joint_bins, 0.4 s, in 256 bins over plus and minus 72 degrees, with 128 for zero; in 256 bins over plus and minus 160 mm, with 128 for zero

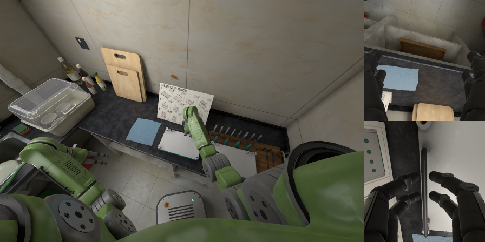R joints -9 1 38 57 141 111 -2, 544 -139 77, 9 -4 -99, -90 43 -10, 13, tips 18 -15 147, 18 15 146, -18 15 147, -18 -15 147. L joints 44 -10 40 93 126 156 -30, 397 436 205, 22 -6 -97, 26 96 0, 126, tips 18 74 147, 18 -74 147, -18 -74 147, -18 74 147. Torso joints 800. Base. Camera 105 -10 858, 57 -9 -81, -16 -99 0

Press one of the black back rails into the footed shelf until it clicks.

126 135 126 122 128 131 128 33 128 127 128 128 128 128 128 128 128 128 128 128 128 128 128 128 128 128 128 255 128 128 128 128 128 128 128 128 128 128 128 128 128 128 128 128
